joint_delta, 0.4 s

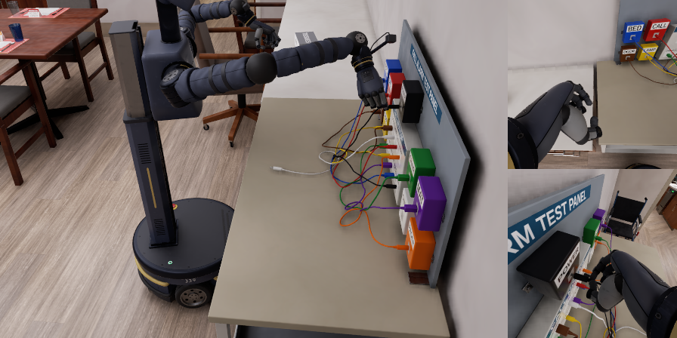R joints 116 34 -117 56 -111 93 -52, 700 -449 271, 44 -11 -89, -25 -97 0, 0, tips 16 39 107, 19 54 110, 7 44 64, -10 43 57, -22 42 52. L joints 105 88 -85 132 90 -60 62, 436 251 225, 4 -50 -87, -100 -7 0, 13, tips 17 -27 107, 17 -67 107, 6 -43 74, -10 -40 66, -21 -39 59. Torso joints 595. Base. Camera 174 -1664 941, 7 82 -57, 99 -12 -4

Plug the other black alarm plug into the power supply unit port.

R489483502461501486483501t508530474i509469469m500501499r500500499l500500499 L501501501502500499501499t500500500i500500500m500500500l500501499 B500500501
